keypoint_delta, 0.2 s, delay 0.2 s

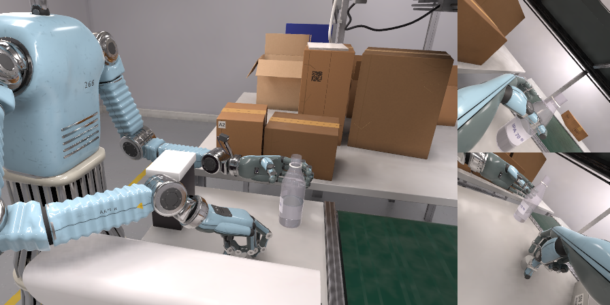R 31 509 618, 0 100 0, 95 0 32, 46, tips 16 58 128, 26 120 127, 6 120 127, -9 63 72, -20 60 63. L 170 417 805, 26 0 -96, -96 0 -26, 89, tips 16 -35 127, 25 -140 127, 6 -140 127, -11 -141 122, -27 -143 107. Camera 542, 1 40 92, 100 -2 0

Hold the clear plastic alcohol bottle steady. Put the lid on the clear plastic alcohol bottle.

R499511500514501506487501496t500507498i500492500m500492500r500500500l500500499 L507515474514500503486500496t500494500i500508500m500508500r500508500l500508499
